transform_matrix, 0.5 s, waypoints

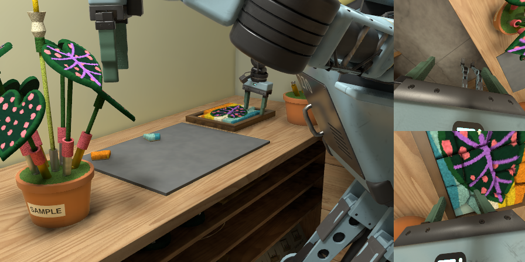R 122 -707 45, 10 -9 -99, 74 -66 14, 67. L 512 305 373, -1 -1 -100, 0 -100 1, 110. Base. Camera 412 973 470, -3 -96 -29, -100 4 -2
right matrix: 0.669 0.736 0.105 0.122 0.744 -0.662 -0.093 -0.707 0.001 0.140 -0.990 0.045; gripper: 0.067
left matrix: 1.000 0.000 -0.005 0.512 0.000 -1.000 -0.005 0.305 -0.005 0.005 -1.000 0.373; gripper: 0.110
base: 0.000 0.000 0.000

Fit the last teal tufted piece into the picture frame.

right matrix: 0.669 0.736 0.104 0.123 0.744 -0.662 -0.093 -0.706 0.001 0.139 -0.990 0.066; gripper: 0.056
